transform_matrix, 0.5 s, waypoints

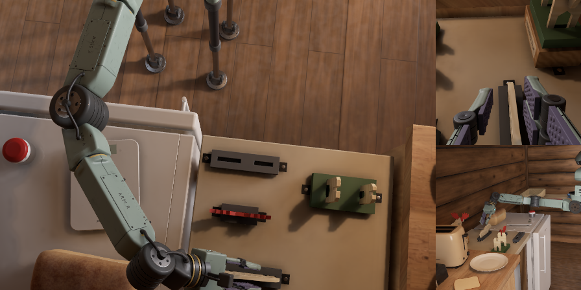R 820 438 123, -7 78 -62, 100 9 0, 31. Base. Camera 722 345 1084, -16 -5 -99, -28 96 -1
matrix: -0.057 0.996 -0.072 0.820 0.616 0.092 0.783 0.438 0.786 0.001 -0.618 0.123; gripper: 0.031
base: 0.000 0.000 0.000

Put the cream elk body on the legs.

matrix: -0.118 0.987 -0.109 0.829 0.712 0.161 0.684 0.434 0.692 0.003 -0.722 0.097
